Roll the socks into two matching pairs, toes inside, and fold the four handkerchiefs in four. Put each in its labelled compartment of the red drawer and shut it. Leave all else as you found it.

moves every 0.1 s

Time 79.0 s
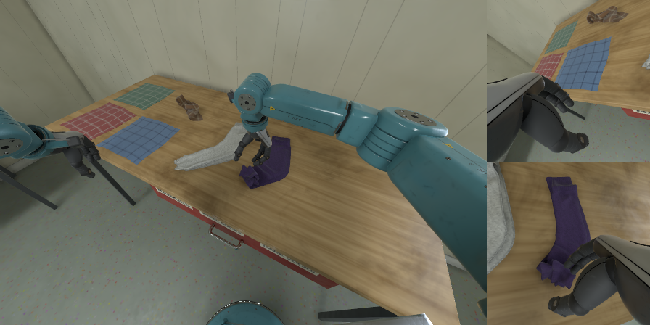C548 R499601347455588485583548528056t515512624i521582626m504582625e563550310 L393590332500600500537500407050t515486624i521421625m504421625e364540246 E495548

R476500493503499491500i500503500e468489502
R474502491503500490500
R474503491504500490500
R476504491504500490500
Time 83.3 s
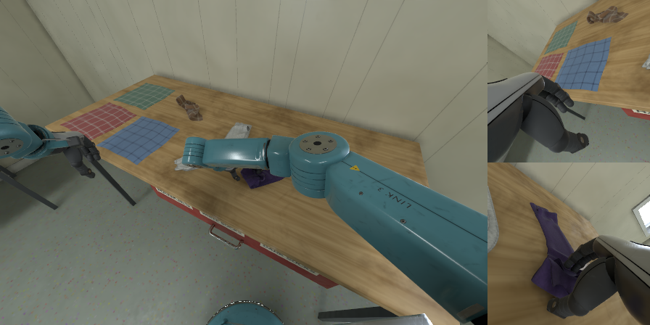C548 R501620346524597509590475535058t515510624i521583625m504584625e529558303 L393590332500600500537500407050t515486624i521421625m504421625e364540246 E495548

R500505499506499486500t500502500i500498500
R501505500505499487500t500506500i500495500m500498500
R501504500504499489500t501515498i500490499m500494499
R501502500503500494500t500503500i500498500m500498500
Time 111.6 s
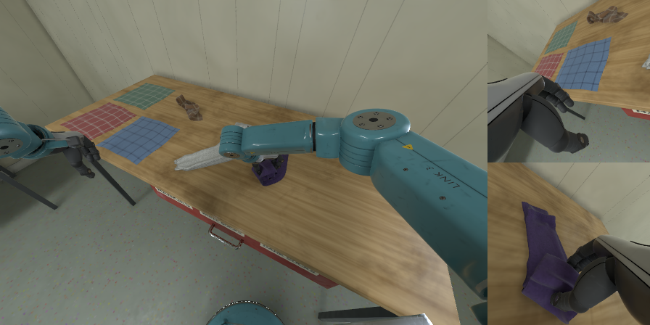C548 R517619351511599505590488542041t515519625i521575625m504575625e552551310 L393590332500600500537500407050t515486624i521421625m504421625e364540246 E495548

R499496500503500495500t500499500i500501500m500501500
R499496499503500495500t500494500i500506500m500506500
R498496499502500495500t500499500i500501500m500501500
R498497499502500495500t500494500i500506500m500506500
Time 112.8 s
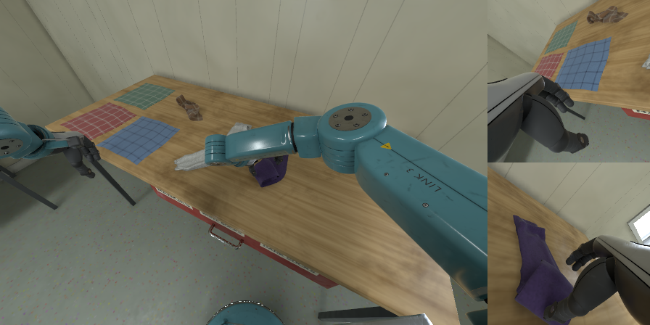C548 R516615350529595513586468540077t515500625i521592625m504592626e542549309 L393590332500600500537500407050t515486624i521421625m504421625e364540246 E495548

hold
hold
hold
R496504499499500502500i500499500m500498500
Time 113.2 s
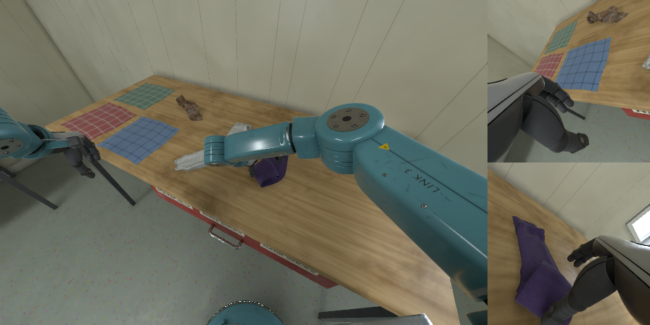C548 R516615350529595513586468540092t515493625i521600626m504600625e541549308 L393590332500600500537500407050t515486624i521421625m504421625e364540246 E495548

R493507498498500503500t501506500i500495500m500495500e501509498
R493509498498500505500t501509500m500495500
R496509499498500506500t500508500i500496500m500495500
R498508499498500506500t500502499i500496500m500495500
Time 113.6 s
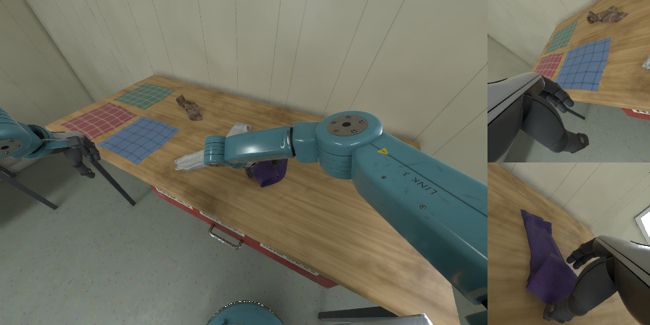C548 R513618350522597510588475541078t515502625i521595626m504594625e542552308 L393590332500600500537500407050t515486624i521421625m504421625e364540246 E495548

R500507500497500506500t500502500i500496500m500495500
R501507501497500506500t500499500i500499500m500499500
R501507501497500507500t500508500i500497500m500498500
R501506500497500506500t500501500i500499500
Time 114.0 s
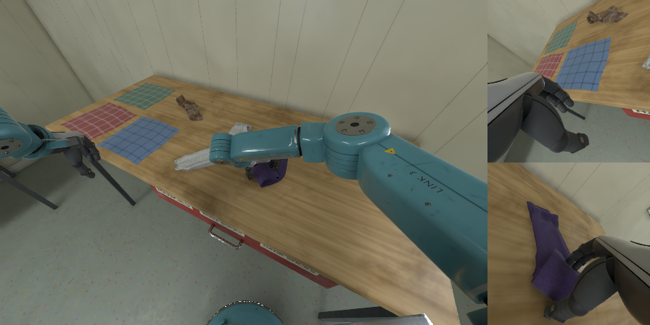C548 R513621350513599506590485541071t515505625i521591626m504591625e545553309 L393590332500600500537500407050t515486624i521421625m504421625e364540246 E495548

R502504500497500506500t500505500i500497500m500497500
R501503500497500505500t500513500i500490500m500493500
R501502501498500504500t500501500i500499500m500499500
Rt500496500i500501500
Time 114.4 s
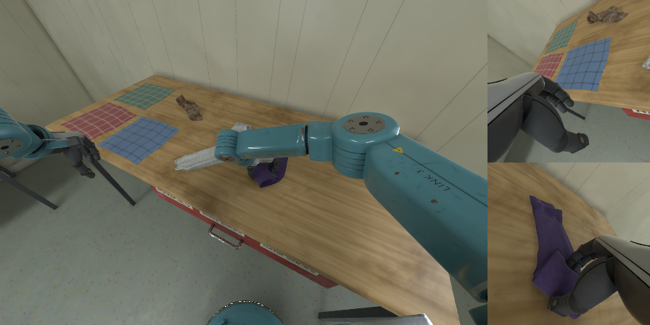C548 R513623350507600503591493542061t515511625i521587626m504587625e549553309 L393590332500600500537500407050t515486624i521421625m504421625e364540246 E495548

Rm500503500
R500500500500500501500i501502499
hold
hold
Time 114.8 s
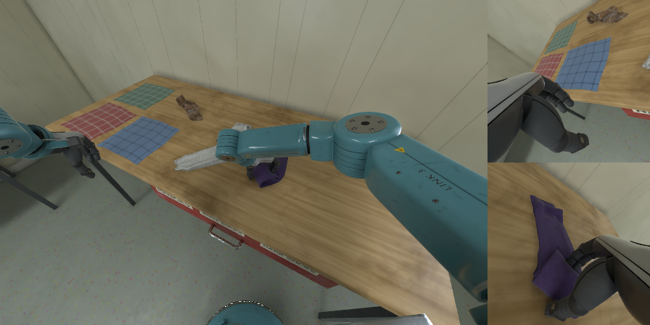C548 R513623350506600503591494542069t515505625i522590625m504589625e550553309 L393590332500600500537500407050t515486624i521421625m504421625e364540246 E495548

Rt500501499i500498500m500498500
R499501500500500499500t500503500i499495501
R499501499t501516499i499486500m500494499
R498500499t500504500i500494500m500496500
R498500499501500499500t500505500i500496500
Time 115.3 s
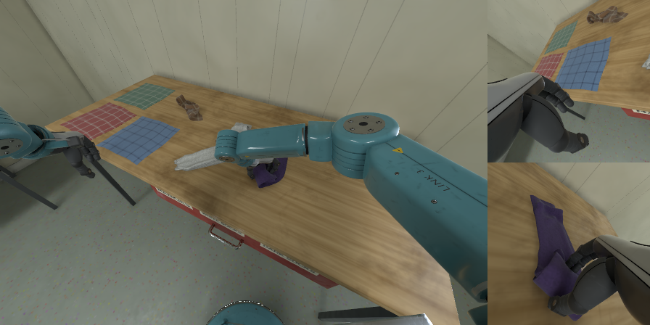C548 R513623349507600503591493542052t516515624i521580625m504584625e549553309 L393590332500600500537500407050t515486624i521421625m504421625e364540246 E495548

Rt500511499i500492500m500493500
R499500499t501521497i500486499m500491499
R499500499500500499500t502526494i500482497m500488498
R498500499t501521494i500484496m500489498
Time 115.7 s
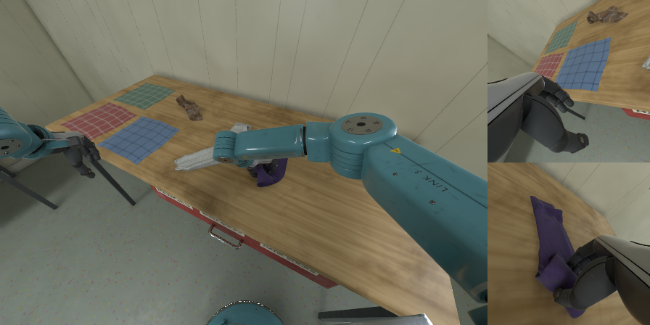C548 R512623349508600504590491542024t517532622i521568624m504575624e548553309 L393590332500600500537500407050t515486624i521421625m504421625e364540246 E495548

Rt500509497i500491498m500492499
R499500500t499498501i500499500m500498501
R499500500500500499500t499489504i500505502m500502502
R498500499t499484504i500509502m500505502
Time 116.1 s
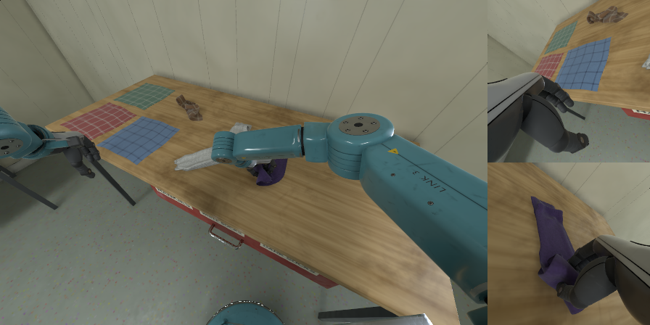C548 R512623349509600504590490542018t516534622i521565624m504569624e547553309 L393590332500600500537500407050t515486624i521421625m504421625e364540246 E495548

R498501499501500499500t499488503i500506502m500502501
hold
R499500499t500501500i500498500m500497500
R499500499500500499500t500506499i500497499m500499500
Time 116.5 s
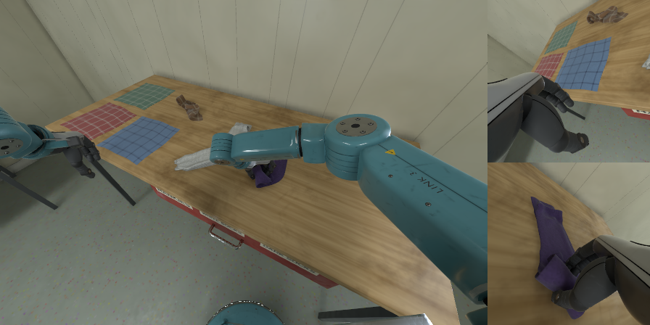C548 R511623349510599505590489542033t515523624i521570626m504571625e546553309 L393590332500600500537500407050t515486624i521421625m504421625e364540246 E495548

R498500499t501511498i500494498m500498499
Rt501515497i500492498m500497499
hold
Rt500506499
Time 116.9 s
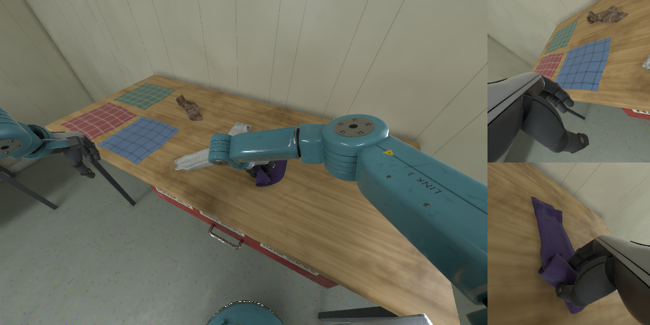C548 R511623348511599505590488542014t516536622i521563624m504568624e545554308 L393590332500600500537500407050t515486624i521421625m504421625e364540246 E495548

Rt500500501i500499500
Rt500498501i500500501
Rt500497501
Rm500499501
Rt500498501
Ri500501500
hold
Ri499500500m500499500
Ri500499500
R501499501500500501500t500498500i500501500
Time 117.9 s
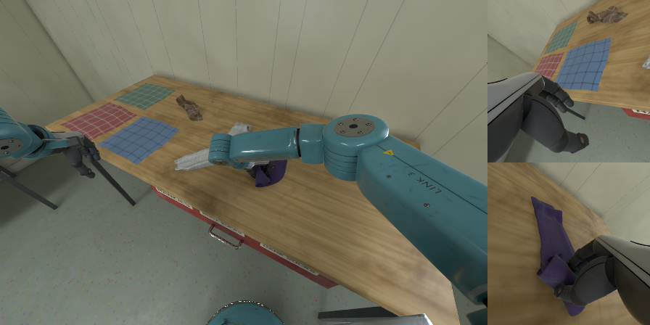C548 R511623348511599505590488542019t515532624i521564625m504566625e545554308 L393590332500600500537500407050t515486624i521421625m504421625e364540246 E495548

R501499501500500502500i500499500m500497500
R501499500499500502500t500499500i500501500m500499500
R500499500499500502500i500499500m500498500
R501499500499500502500t501513496i500493498m500496498
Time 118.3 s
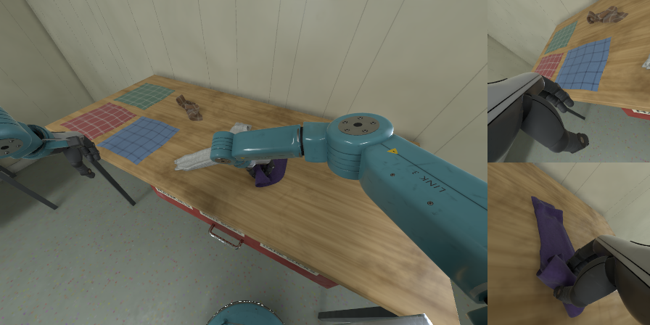C548 R511622349508600504590491542020t515530624i521565625m504565625e547553309 L393590332500600500537500407050t515486624i521421625m504421625e364540246 E495548

Rt502525491i499485495m500492497
Rt503531487i499481493m501490496
Rt503525489
Rt503522490i500484494
Rt502519492i500486495m500493498
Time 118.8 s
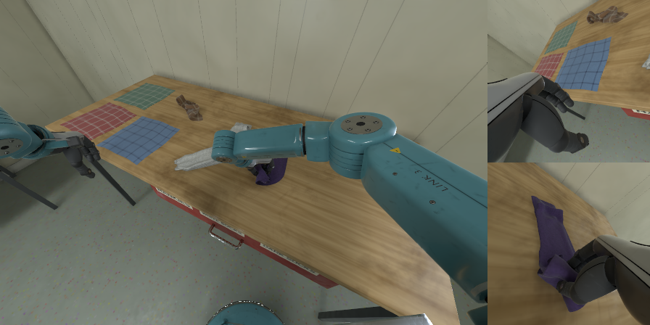C548 R511622349507600503591492542007t516539622i521561624m505562624e548553309 L393590332500600500537500407050t515486624i521421625m504421625e364540246 E495548

Rt501515494i500489496m500494498
R500498500498499503500t501512496i499491498m500495499
R501496501496498507500t500509497i499493498m500496499
R502494501495498510500t500506498i499494498
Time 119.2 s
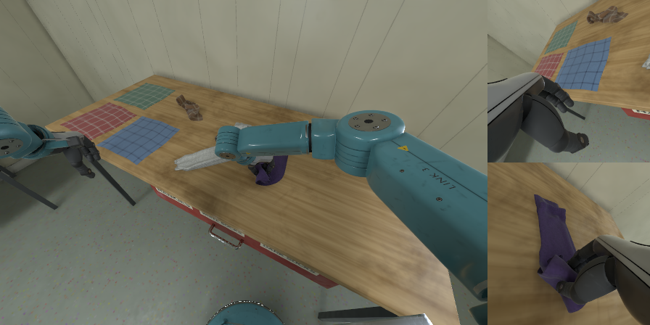C548 R511621349500600500590500543008t516538623i521561625m505562625e550552309 L393590332500600500537500407050t515486624i521421625m504421625e364540246 E495548

R503494501495498510500t500505499i500496499m500497499
R503493502495497511500t500503500i500497500m500498500
R504494502494497512500t500502500i500498500m500499500
R504494502493497513500t500502500i500498500
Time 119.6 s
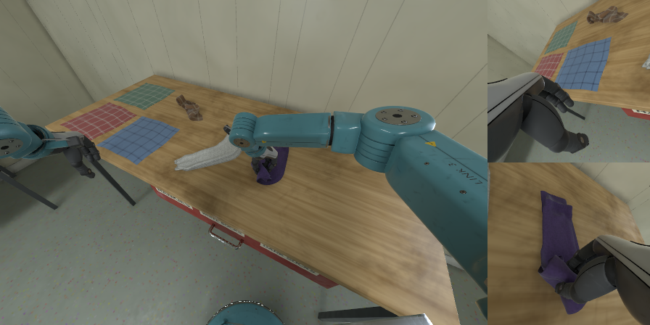C548 R512618349484598491587518546010t516536624i521561625m505561625e560550310 L393590332500600500537500407050t515486624i521421625m504421625e364540246 E495548

R504495501492497513500
R505495502492496513500t499502500i500499500
R506495503492495513500
R507496504491494513500
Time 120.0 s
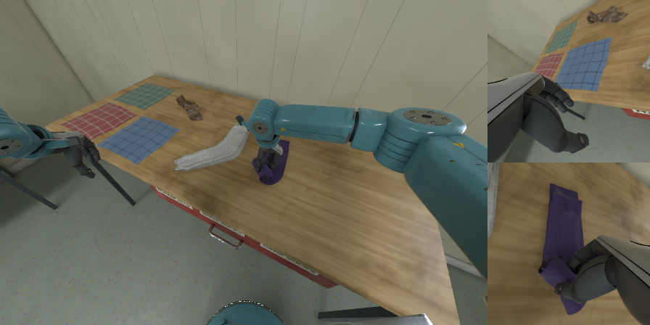C548 R514616349466592478578540548011t516535625i521561626m505561625e570550309 L393590332500600500537500407050t515486624i521421625m504421625e364540246 E495548

R507496504491494513500m500498500
R507496505491494513500t500502499
R508497505491494514500
R508499505491494513500
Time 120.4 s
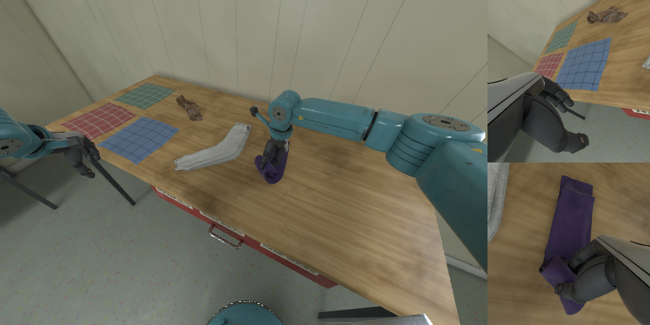C548 R516614351452579463564561548011t516535625i521561626m505560626e576551307 L393590332500600500537500407050t515486624i521421625m504421625e364540246 E495548

R508500506491494512500
R507502506491494511500
R506504506491493510500
R506505507491492509500
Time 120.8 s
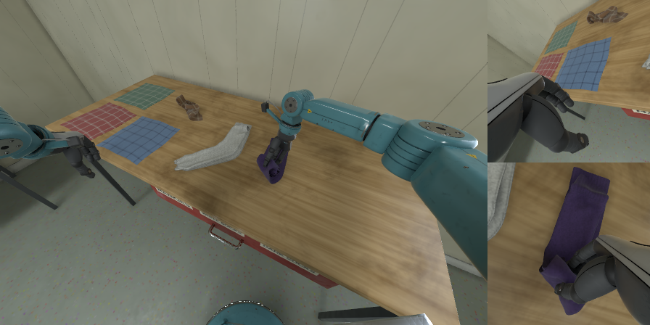C548 R519615353445565448548576544011t516535625i521561626m505560626e576554307 L393590332500600500537500407050t515486624i521421625m504421625e364540246 E495548

R506505507491493509500
R506505507492493508500
R506507507493494507500
R505506506494495506500
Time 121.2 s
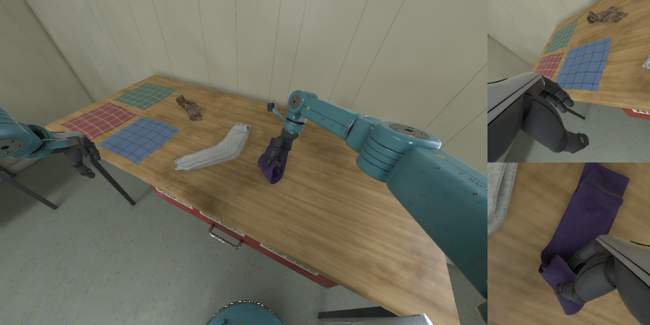C548 R521617355443551436534586538011t516535625i521561626m505560625e565557308 L393590332500600500537500407050t515486624i521421625m504421625e364540246 E495548

R503505505496496504500
R502502501498498502500e449495499
Re469496498
hold
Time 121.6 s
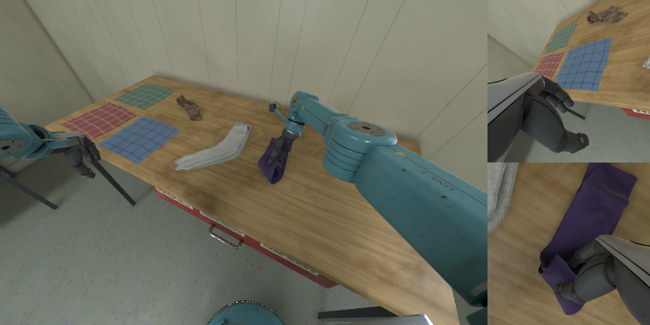C548 R522617356443547433530588536011t516535625i521561626m505560625e548555308 L393591332500600500537500407050t515486624i521421625m504421625e364540246 E495548

hold
hold
hold
R502500500e497499500
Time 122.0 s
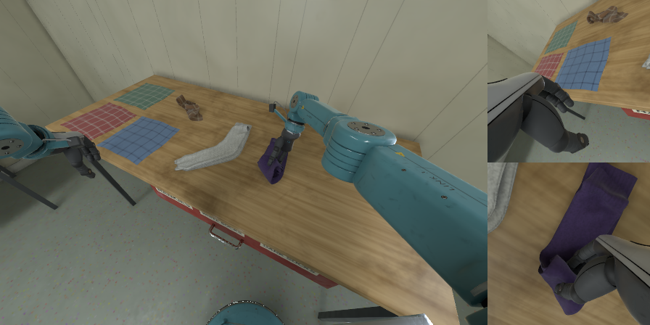C548 R522617356443548433531588536011t516535625i521561626m505560626e547555308 L393591332500600500537500407050t515486624i521421625m504421625e364540246 E495548

R503500499e492498501 B501501501
R502500499e494499500
Re498500500 B501501501
hold
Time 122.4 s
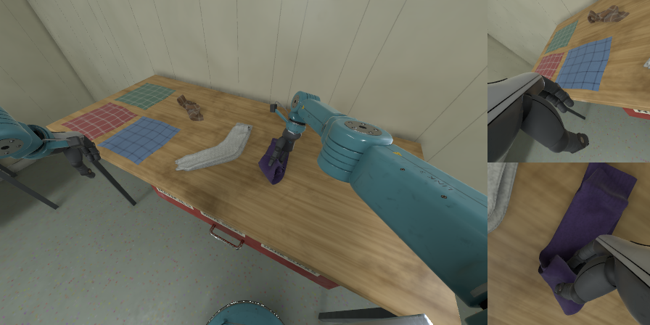C548 R523617355443548433531588536011t516535625i521561626m505560626e545555308 L393590332500600500537500407050t515486624i521421625m504421625e364540246 E495548

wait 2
E499500
E486500
E459500
E426500
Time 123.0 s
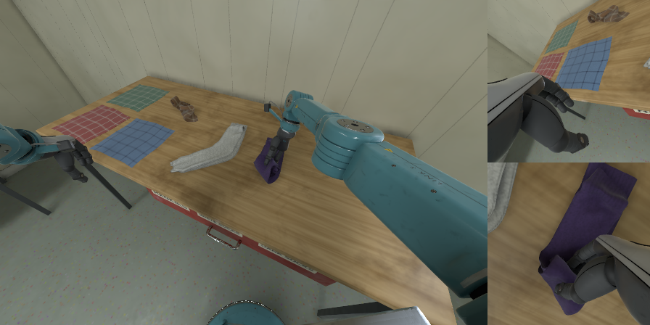C548 R515617357448548429529588538011t516535625i521561626m505560626e540555311 L387591325500600500543500410050t515486624i521421625m504421625e363540238 E492548

E399500
E387500
E392500
E415500
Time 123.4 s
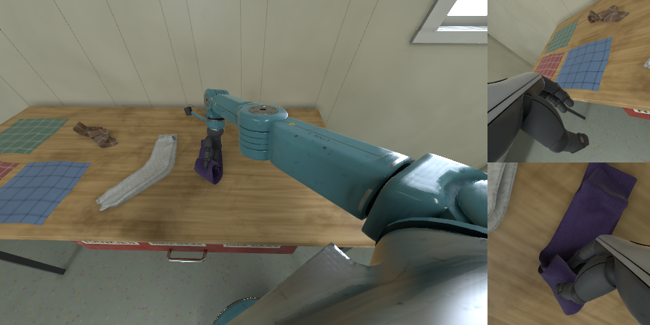C548 R458617352484548414509588547011t516535625i521561626m505560626e501555322 L357591267500600500578500438050t515486624i521421625m504421625e374540178 E465548

E449500
hold
hold
hold
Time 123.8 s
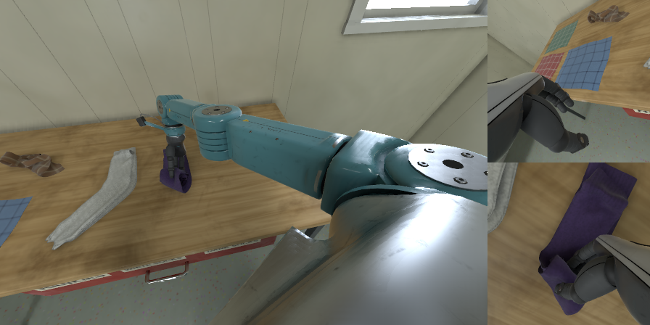C548 R438617344500548412500588548011t516535625i521561626m505560626e485555322 L353591243500600500588500453050t515486624i521421625m504421625e386540158 E455548

hold
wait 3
R500500500501500500500
hold
R499500500
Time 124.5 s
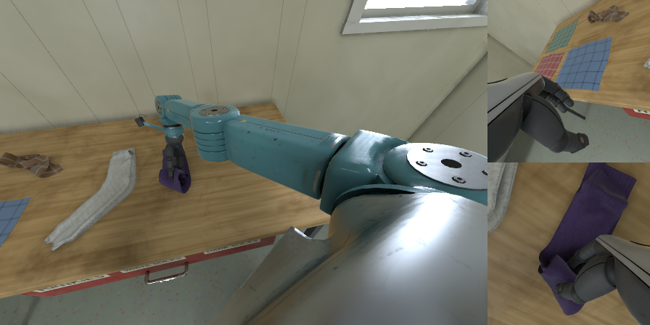C548 R437617344500548412500588548011t516535625i521561626m505560626e484555321 L353591242500600500588500453050t515486624i521421625m504421625e386540158 E455548

hold
hold
R501500501
R502500501 B501501501
R502500502 B501501502
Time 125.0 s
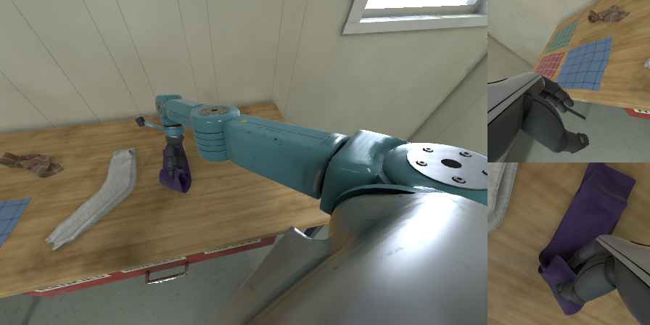C548 R438618344500548413500587548011t516535625i521561626m505560626e484555321 L353590242500600500588500453050t515486624i521421625m504421625e386540158 E455548

hold
R501500500
R501500500
hold
hold
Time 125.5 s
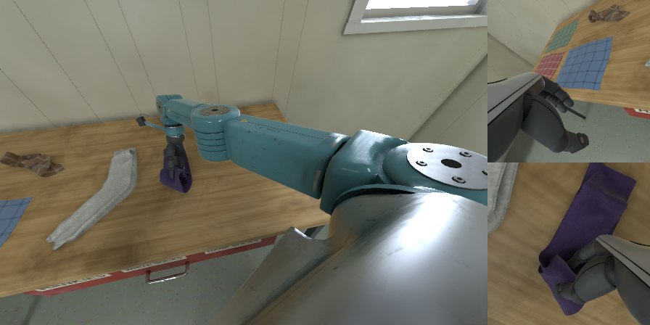C548 R438618344500549413500587548011t516535625i521561626m505560626e484555321 L353591242500600500588500453050t515486624i521421625m504421625e386540158 E455548

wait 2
R500500501
R499500502501500500500
R498501503502500500500
R497501503503500499500e512502513
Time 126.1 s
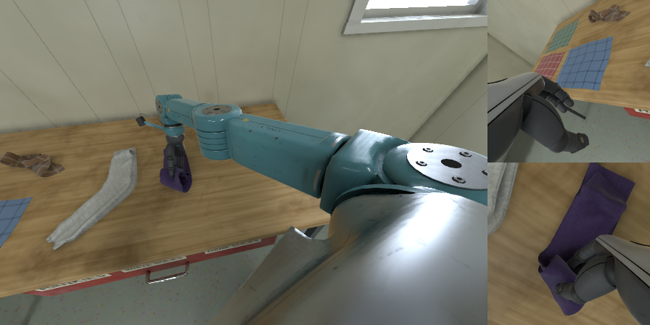C548 R438618345500550413500587550011t516535625i521561626m505560626e486555323 L353591242500600500588500453050t515486624i521421625m504421625e386540158 E455548

R497501503503500499500e518503517
R498501502504500500500e520502519
R499500501504500501500e522502518
R501500498504501501500e522502518
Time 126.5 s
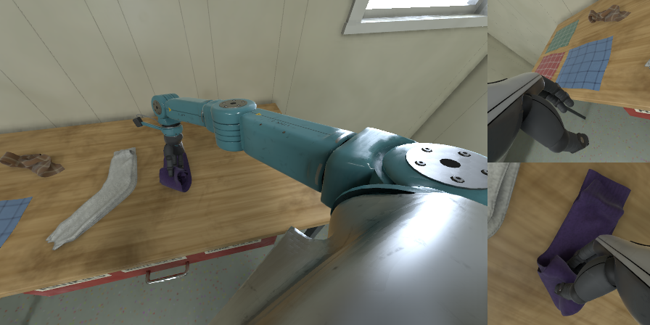C548 R437618346501555416501584555011t516535625i521561626m505560626e494556330 L353591242500600500588500453050t515486624i521421625m504421625e386540158 E455548

R502500497503501501500
R502499496503501501500
R503499496
R503499496501500500500
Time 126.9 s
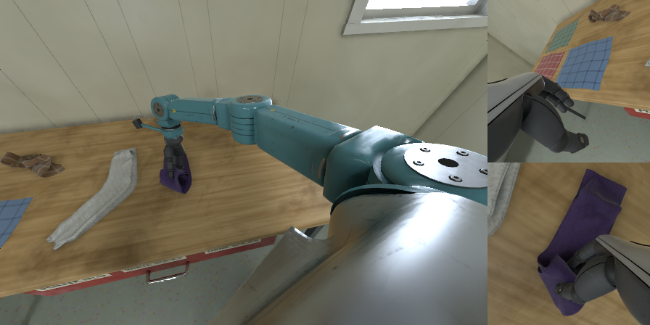C548 R437619345499558419501581558011t516535625i521561626m505560626e502557336 L353591242500600500588500453050t515486624i521421625m504421625e386540158 E455548

hold
hold
hold
R501500500
